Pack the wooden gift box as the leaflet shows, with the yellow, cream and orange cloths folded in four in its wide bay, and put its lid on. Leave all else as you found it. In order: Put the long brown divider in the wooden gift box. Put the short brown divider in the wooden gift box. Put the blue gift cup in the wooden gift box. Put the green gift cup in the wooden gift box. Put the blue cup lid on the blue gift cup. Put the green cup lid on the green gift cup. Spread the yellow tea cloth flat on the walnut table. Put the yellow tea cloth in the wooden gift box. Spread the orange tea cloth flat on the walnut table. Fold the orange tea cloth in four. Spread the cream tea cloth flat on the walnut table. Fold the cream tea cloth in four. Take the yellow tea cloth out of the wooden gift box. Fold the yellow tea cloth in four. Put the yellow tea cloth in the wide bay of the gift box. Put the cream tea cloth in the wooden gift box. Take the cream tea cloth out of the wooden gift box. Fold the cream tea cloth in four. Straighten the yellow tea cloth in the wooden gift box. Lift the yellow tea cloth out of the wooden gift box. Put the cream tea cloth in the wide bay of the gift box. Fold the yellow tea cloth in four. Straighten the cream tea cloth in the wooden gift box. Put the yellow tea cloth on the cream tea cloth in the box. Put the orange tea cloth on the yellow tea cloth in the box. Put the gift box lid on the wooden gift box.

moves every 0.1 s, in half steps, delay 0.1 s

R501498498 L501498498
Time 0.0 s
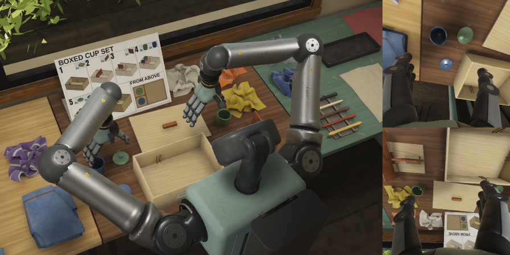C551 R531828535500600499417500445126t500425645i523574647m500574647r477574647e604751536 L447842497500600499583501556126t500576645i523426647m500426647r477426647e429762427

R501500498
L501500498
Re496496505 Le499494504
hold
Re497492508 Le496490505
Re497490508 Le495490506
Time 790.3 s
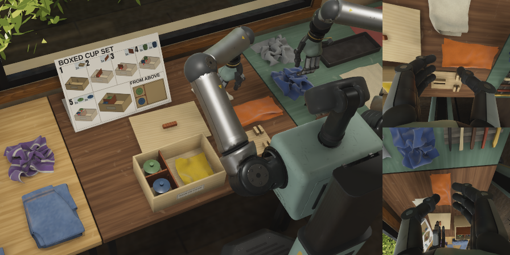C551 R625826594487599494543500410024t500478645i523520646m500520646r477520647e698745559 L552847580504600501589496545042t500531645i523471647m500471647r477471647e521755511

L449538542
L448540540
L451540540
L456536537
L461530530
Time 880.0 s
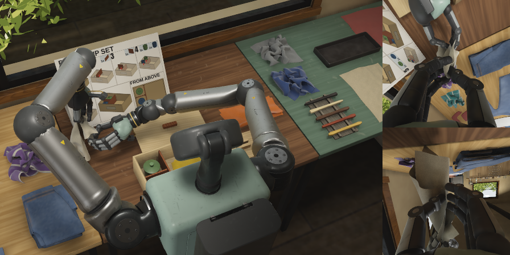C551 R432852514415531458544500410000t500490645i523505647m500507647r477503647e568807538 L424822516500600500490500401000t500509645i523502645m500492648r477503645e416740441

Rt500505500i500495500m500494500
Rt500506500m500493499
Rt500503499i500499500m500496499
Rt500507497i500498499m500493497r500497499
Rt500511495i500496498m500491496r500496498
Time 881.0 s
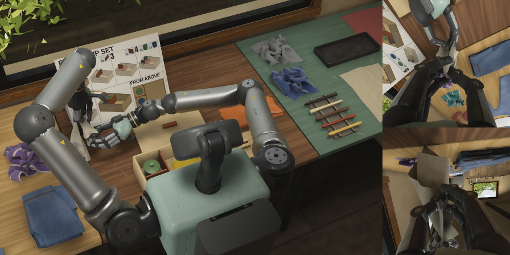C551 R432852514415531458544500410000t500492646i523497645m500508649r477497645e568807538 L424822516500600500490500401000t500509645i523502645m500492648r477503645e416740441

hold
hold
hold
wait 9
R507494501
R513490506501500498500
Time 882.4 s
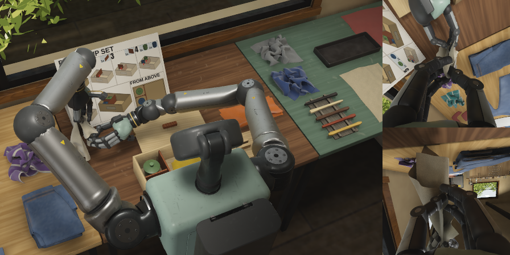C551 R433852515415531458544500410000t500492646i523497645m500508649r477497645e569806538 L424822516500600500490500401000t500509645i523502645m500492648r477503645e416740441

R521484509504500495500
R526480513502500494500
R532474518503500492500e522462505
R538470520505500491500
R537464521505500491500
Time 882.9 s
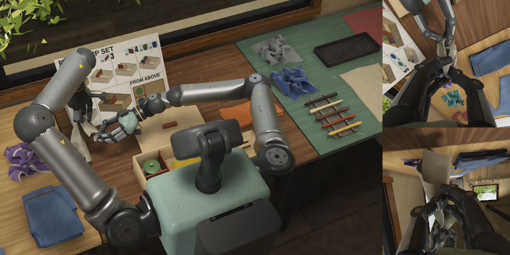C551 R440846519417538460543500410000t500492646i523497645m500508649r477497645e575798539 L424822516500600500490500401000t500509645i523502645m500492648r477503645e416739441

R535464517505498491500
R530458516505498491500
R528456517505500491500
R524460514503500492500
R521464512503500492500
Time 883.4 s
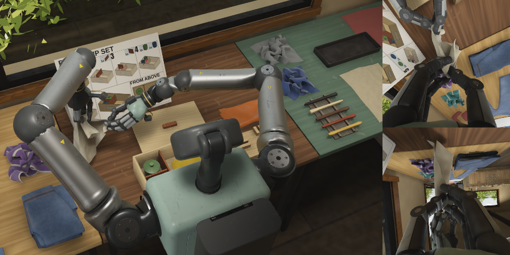C551 R448836524420546461544500410000t500492646i523497645m500508649r477497645e582788539 L424822516500600500490500401000t500509645i523502645m500492648r477503645e416739441

R517470508503500492500
R513474506
R511480506502500497500
R509486505
hold
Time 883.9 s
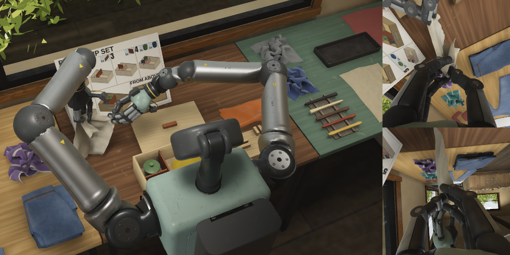C551 R452830526422550462544500410000t500493646i523497645m500508649r477497645e584782539 L424822516500600500490500401000t500509645i523502645m500492648r477503645e416739441

hold
hold
hold
hold
hold
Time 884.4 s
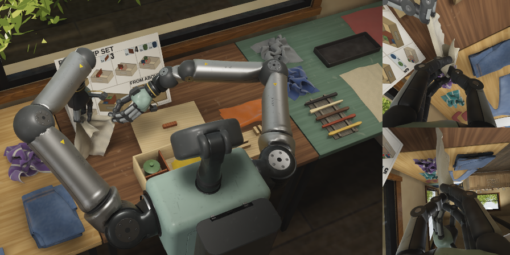C551 R452830526422550462544500410000t500493646i523497645m500508649r477497645e584782539 L424822516500600500490500401000t500509645i523502645m500492648r477503645e416739441

Lt500497498i500495501m500505498r500495501
Lt500507499i500485502m500495498r500484502
Lt500514500i500479502m500487499r500479502
Lt500515501i500482501m500486499r500482501
Li500487500r500487500
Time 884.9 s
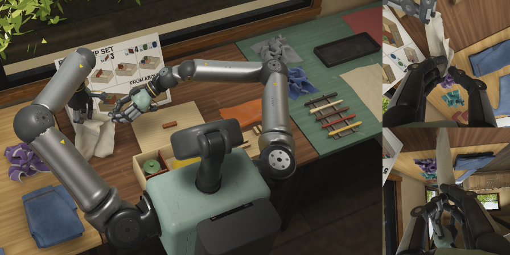C551 R452830526422550462544500410000t500493646i523497645m500508649r477496645e584782539 L424822516500600500490500401017t500518645i523485647m500483647r477485647e416739441

Lt500506500
Lt500502500r500496500
hold
hold
hold
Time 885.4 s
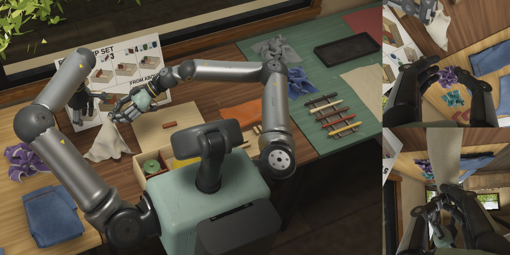C551 R452830526422550462544500410000t500493646i523497645m500508649r477496645e584782539 L424822516500600500490500401028t500524645i523478646m500478647r477478646e416739441

hold
hold
hold
hold
hold
